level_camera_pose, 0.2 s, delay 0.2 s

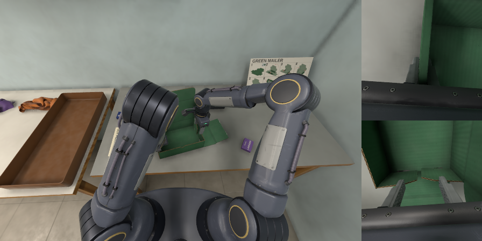R 102 635 449, 0 100 1, -29 -1 96, 63. L -133 700 374, -12 91 39, 96 0 28, 10. Base. Head 0 52. Camera 722, 0 79 62, 100 0 0
R525659362500600501471499596063 L467675344488591539596500528010 B500500500 E500500

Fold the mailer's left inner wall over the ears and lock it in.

R531653362500600500482500598045 L467676344488591541596500527007
